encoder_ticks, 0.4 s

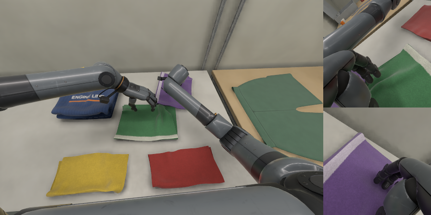R joints 35 20 -34 85 4 -80 57, 677 -137 842, 4 -1 -100, 96 -28 4, 71, tips 16 3 123, 27 90 125, 6 90 125, -16 90 121. L joints 72 70 -74 122 110 -45 -33, 469 46 925, -1 -6 -100, 1 100 -6, 62, tips 17 -8 124, 27 -86 125, 6 -86 125, -16 -86 121. Torso joints 618. Base. Head -5 52. Camera 124 -7 1366, 61 -5 -79, -9 -100 0
2450,2280,1659,3020,2097,1139,2693,71,16,3,123,27,90,125,6,90,125,-16,90,121,2869,2842,1208,3440,3297,1535,1670,62,17,-8,124,27,-86,125,6,-86,125,-16,-86,121,618,0,0,2048,1992,2640

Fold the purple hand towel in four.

2457,2272,1654,3005,2093,1145,2699,70,18,4,123,27,90,125,6,90,125,-16,90,121,2869,2841,1208,3438,3298,1535,1669,62,17,-7,124,27,-86,125,6,-86,125,-16,-86,121,618,0,0,2048,1992,2640
